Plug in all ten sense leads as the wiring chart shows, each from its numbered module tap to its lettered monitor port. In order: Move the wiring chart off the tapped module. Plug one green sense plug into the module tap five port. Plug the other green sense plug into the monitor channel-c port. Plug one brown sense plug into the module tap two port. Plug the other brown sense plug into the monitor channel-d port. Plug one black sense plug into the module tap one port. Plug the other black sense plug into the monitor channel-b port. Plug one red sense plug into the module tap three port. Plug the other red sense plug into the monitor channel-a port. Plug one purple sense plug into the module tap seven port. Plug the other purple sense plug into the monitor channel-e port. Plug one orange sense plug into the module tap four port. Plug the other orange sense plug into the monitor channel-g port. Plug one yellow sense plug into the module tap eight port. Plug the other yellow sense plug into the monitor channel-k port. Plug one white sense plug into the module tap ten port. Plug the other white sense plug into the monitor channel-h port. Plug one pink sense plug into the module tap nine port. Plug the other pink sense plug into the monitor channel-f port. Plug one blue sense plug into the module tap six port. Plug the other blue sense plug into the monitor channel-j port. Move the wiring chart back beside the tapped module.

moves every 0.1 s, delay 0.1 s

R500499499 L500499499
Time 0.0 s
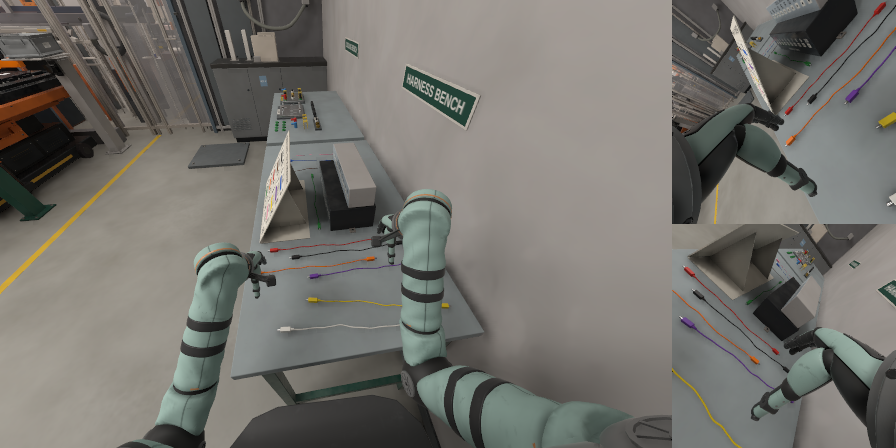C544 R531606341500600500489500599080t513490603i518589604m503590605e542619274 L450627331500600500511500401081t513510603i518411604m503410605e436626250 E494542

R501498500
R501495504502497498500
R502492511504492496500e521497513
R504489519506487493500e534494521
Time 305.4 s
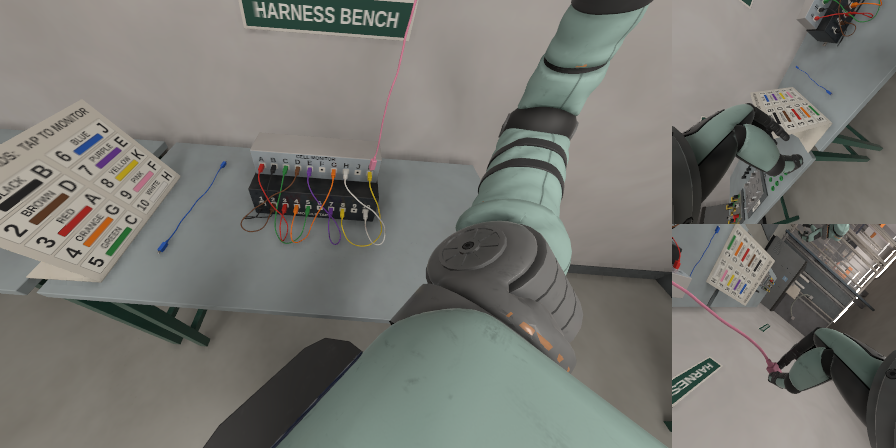C551 R536485359467502594406500467001t514529604i513548605m506538553e581548336 L361555261475597502496501400015t513480604i513441605m505464562e382536169 E459548

R558510497522511507500
R558520497517510505500
R553531498511509503500e490539498
R546540499503508500500e498538492
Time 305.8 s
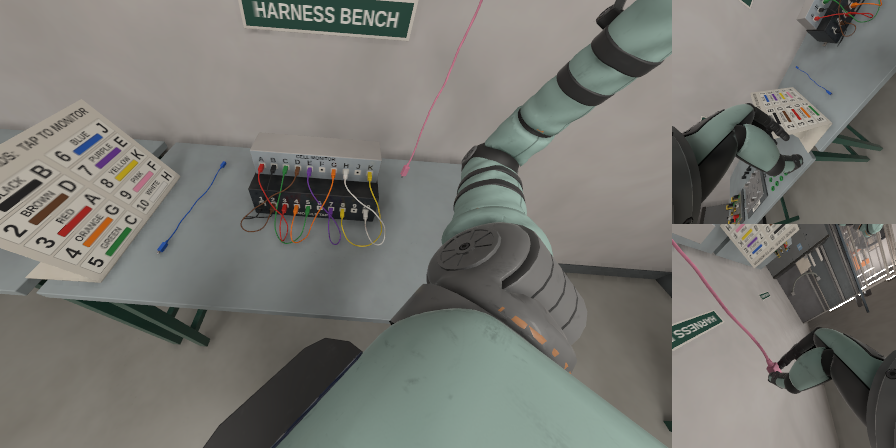C551 R558493358479478595402499479001t514529604i513548605m506538553e575567337 L361555261475597502496501400015t513480604i513441605m505464562e382535169 E459548

R542546499497506499500e506537485
R541548498495505499500e509537480
R540548498494505499500e510536477
R539548498494505499500e510535474
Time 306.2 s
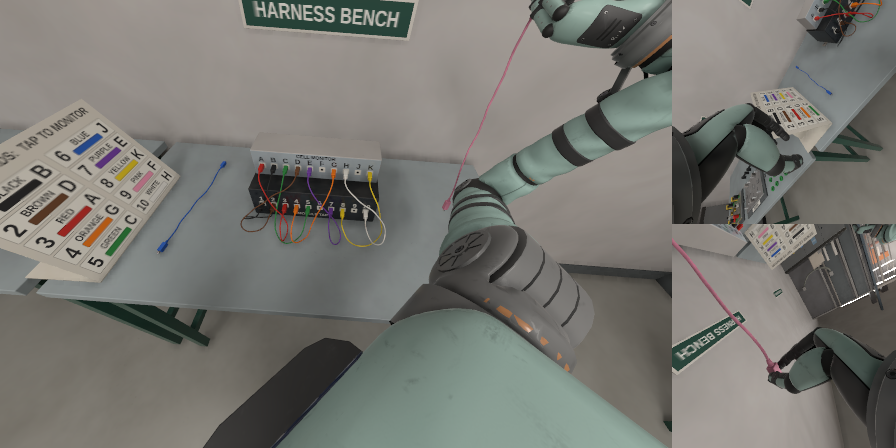C551 R577514358487483598401500487001t514529604i513548605m506538553e579584329 L361555261475597502496501400015t513480604i513441605m505464562e382535169 E459548

R539549499494505499500e513536467
R539549499494505499500e513534464
R532548498490504499500t500513495i502487495e513530461
R519548497484504499500
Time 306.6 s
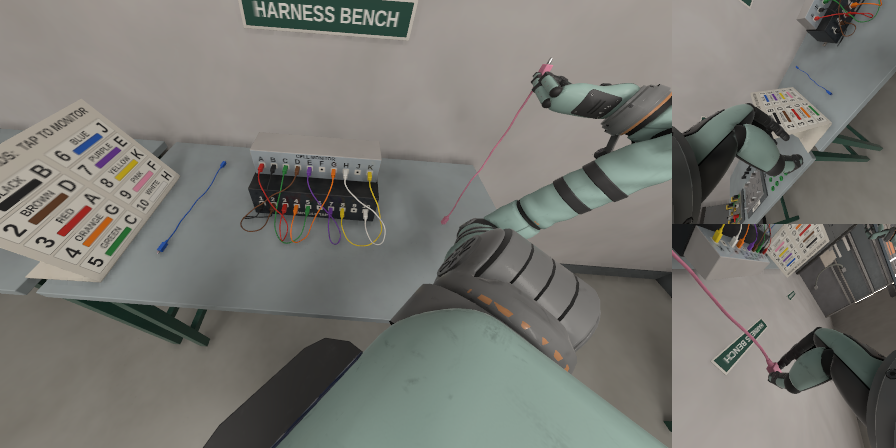C551 R593537357494493600400500494001t514529604i513548605m506538553e584599313 L361555261475597502496501400015t513480604i513441605m505464562e382535169 E459548

R498541497479503499500
R471527498474501499500
R454516499471500499500
R448512500470499500500e524487486
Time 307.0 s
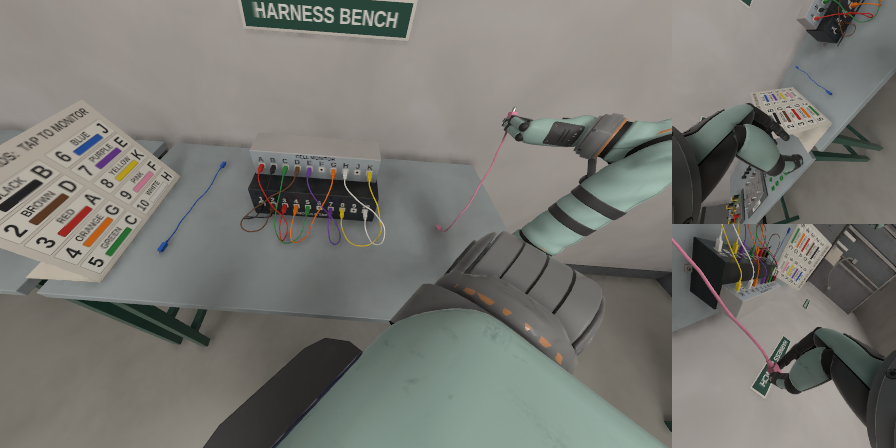C551 R583552357498530595400500497001t513529604i513548605m506538553e590603301 L361555261475597502496501400015t513480604i513441605m505464562e382536170 E459548

R447511501470499500500e525479495
R448511501471498499500e525471501
R448512501471498500500e522466508
R447512501471498500500e517462516
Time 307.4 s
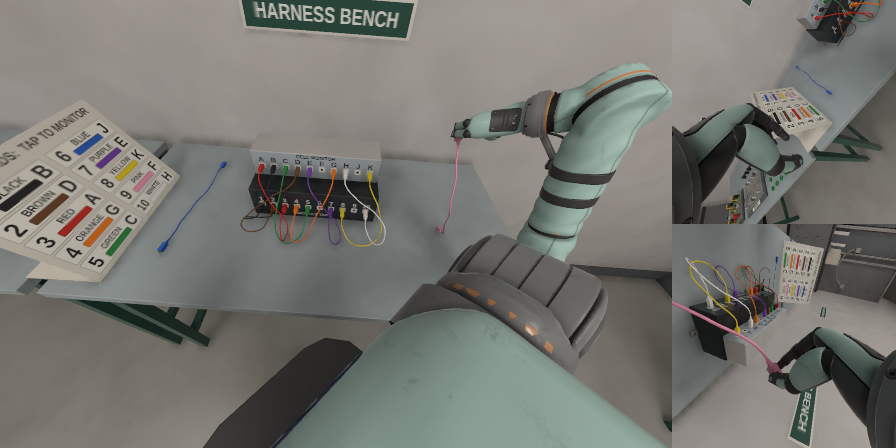C551 R560560357498569572400500496001t513529604i513548605m506538553e601591301 L361555261475597502496501400015t513480604i513441605m505464562e382536170 E459548

R449514500471497499500e510462522
R453517499471495499500
R467524497475489499500
R487533492482481498500
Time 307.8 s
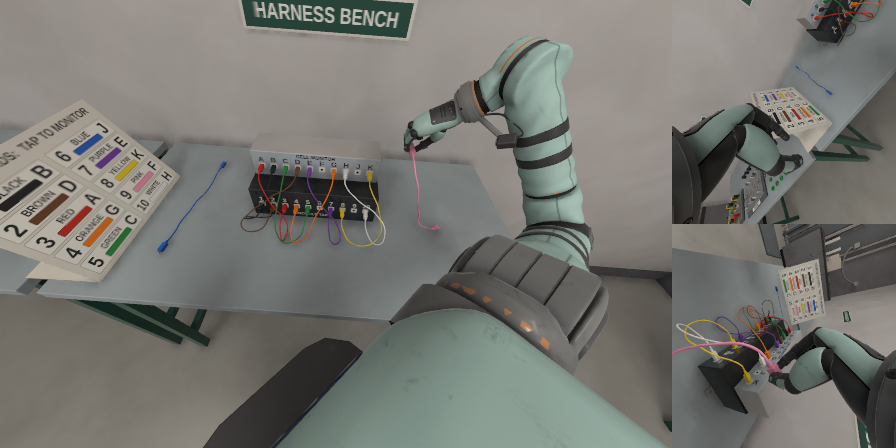C551 R541570356496593536401501487001t513529604i513548605m506538553e604577309 L361555261475597502496501400015t513480604i513441605m505464562e382536170 E459548

R490537489490479499500
R476536488497483500500e485525504
R459529490503491501500e475531510
R445518493508500503500e469531513
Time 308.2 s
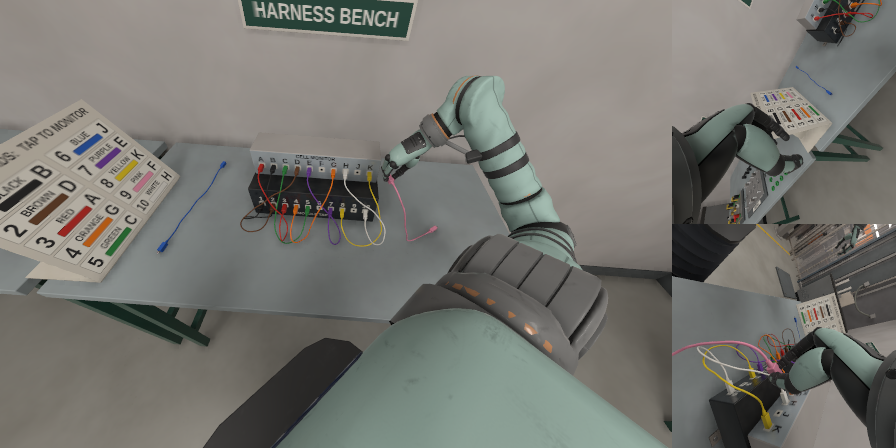C551 R530586351490595528407500464001t513529604i513548605m506538553e597586310 L361555261475597502496501400015t513480604i513441605m505464562e382535170 E459548

R446521497509509503500e467534507
R459535500506515502500e467543492
R480546502503518502500e473547473
R503552505499520501500e481543459
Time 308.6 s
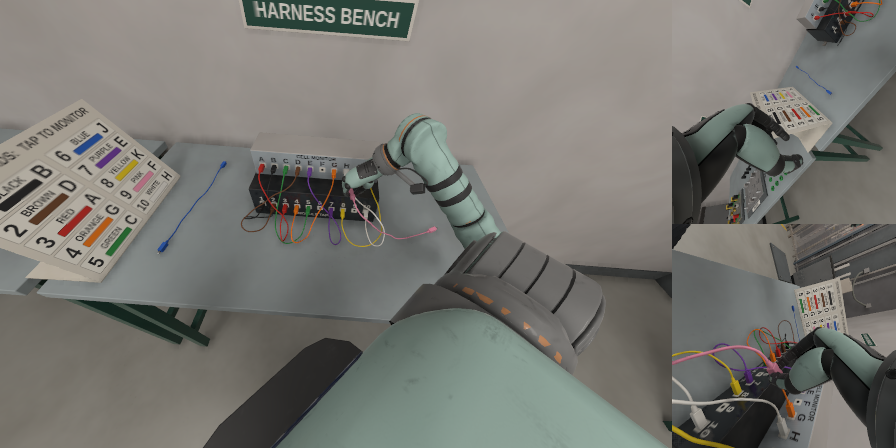C551 R514605352495593537401500486001t513529604i513548605m506538553e585604307 L361555261475597502496501400015t513480604i513441605m505464562e383535169 E459548

R515550506497518500500e486534458
R515542506497515500500e487525464
R511533508498512500500e488517475
R507523509499507500500e490510486
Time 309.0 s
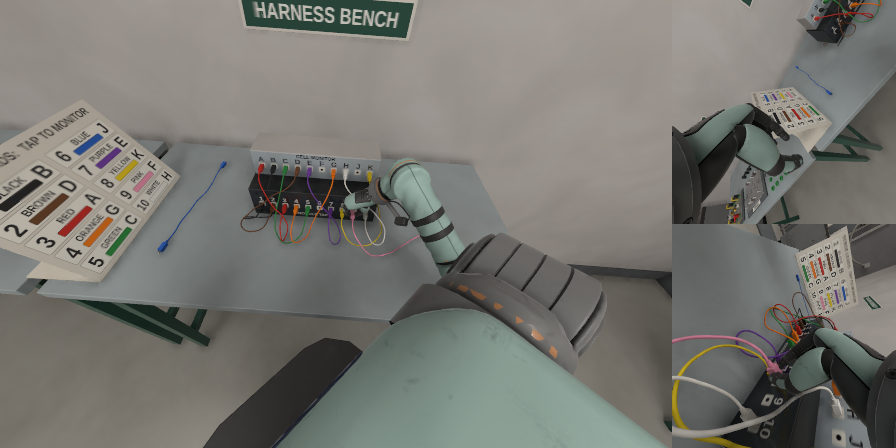C551 R518622354501594533400500505001t513529604i513548605m506538553e579616292 L361555261475597502496501400015t513480604i513441605m505464562e382536170 E459548

R504516509500503500500e492506494
R503511510e493504498
R503507508
R502503504
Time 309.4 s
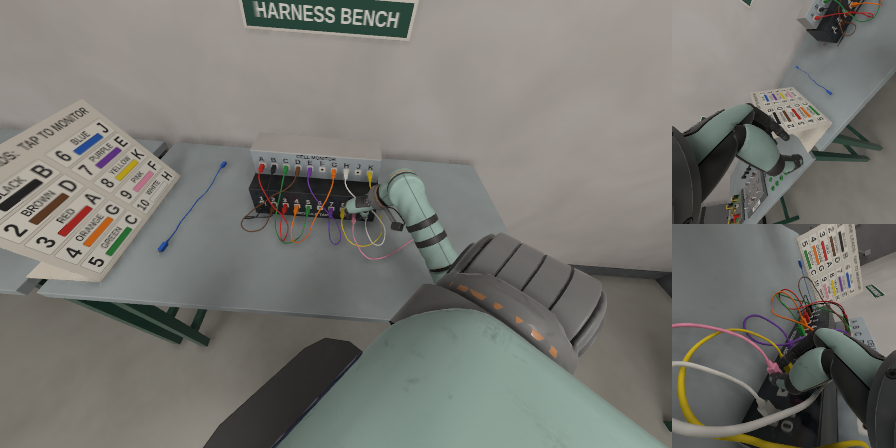C551 R519628359502594533400500507001t513529604i513548605m506538553e576617290 L361555261475597502496501400015t513480604i513441605m505464562e382536169 E459548

R501500501500501500500
hold
hold
hold
R501499499
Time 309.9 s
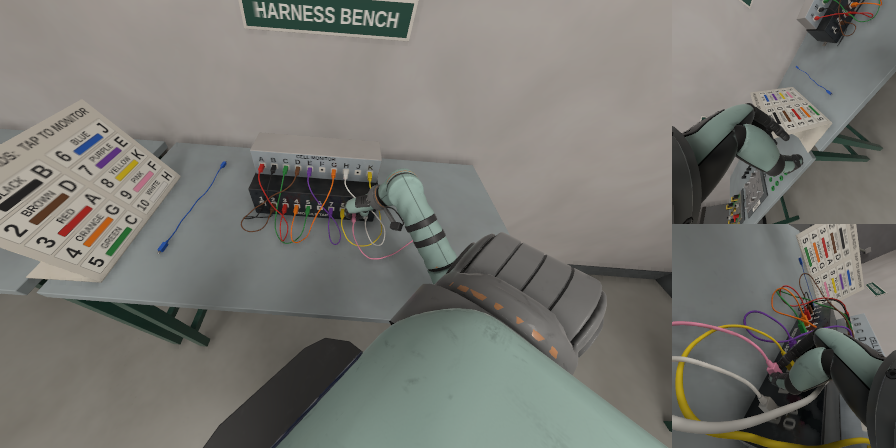C551 R519628359503594533400500508001t513529604i513548605m506538553e576618290 L361555261475597502496501400015t513480604i513441605m505464562e382536170 E459548

hold
R501499500
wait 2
Rt501512496i502486495
R501499500
R501499502499499500500
R501498504499498500500
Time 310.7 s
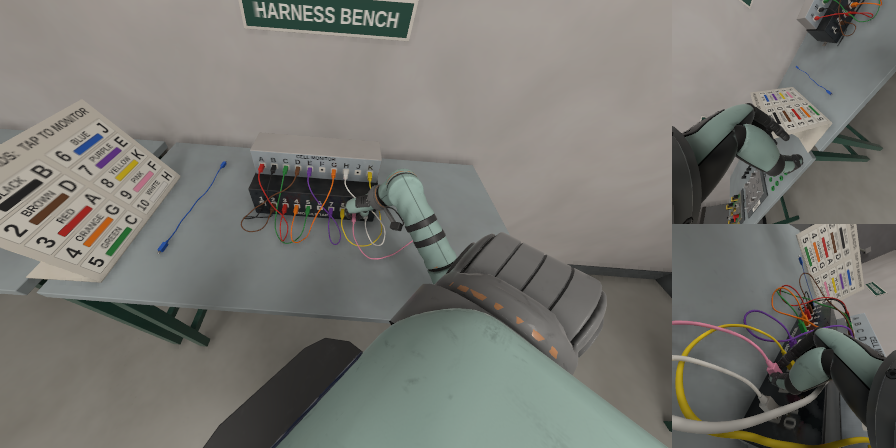C551 R520628360502595532400500508001t513529604i513548606m506538553e576617291 L361555261475597502496501400015t513480604i513441605m505464562e382536170 E459548

R502499506
R502499507
hold
R502499502500500500500
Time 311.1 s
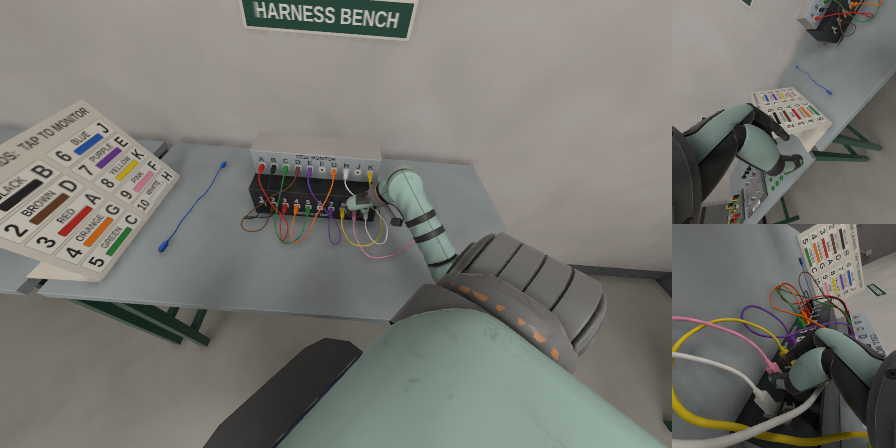C551 R520628362502595532400500506001t513529604i513548606m506538553e576617293 L361555261475597502496501400015t513480604i513441605m505464562e382536170 E459548

hold
hold
R502500503t501516494i503482492
R503500505t503526489i506473486m500500501
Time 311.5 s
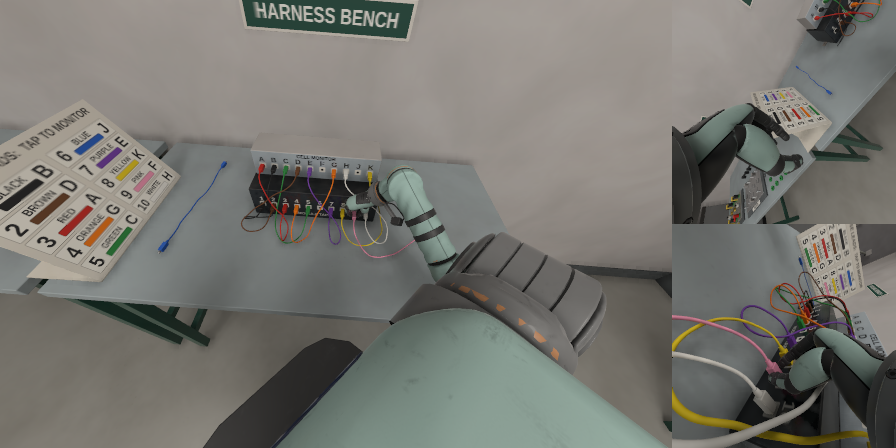C551 R520628363502595532400500506001t514529604i516548606m506538553e576616294 L361555261475597502496501400015t513480604i513441605m505464562e382536170 E459548

R503501506t503531484i506469481
R503501506
R503500507i505469481
R504501508m500500499
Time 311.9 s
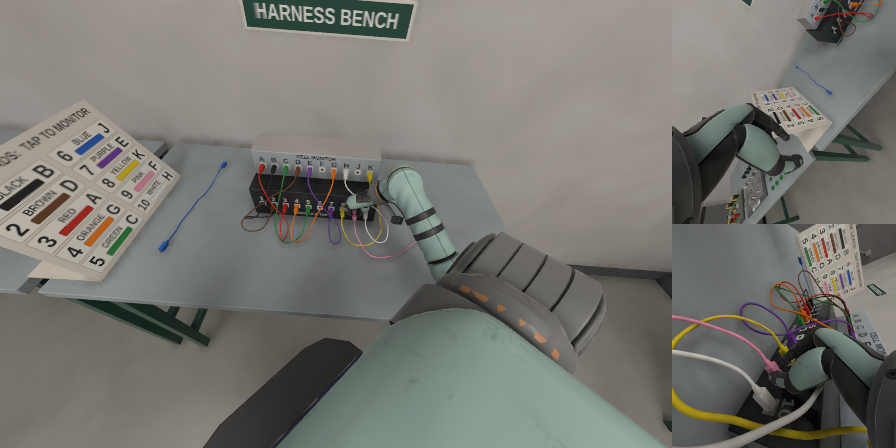C551 R520628364502595532400500506000t514530604i514547605m506538553e576616296 L361555261475597502496501400015t513480604i513441605m505464562e382536171 E459548

R505502508
R504502507
R504500507
hold
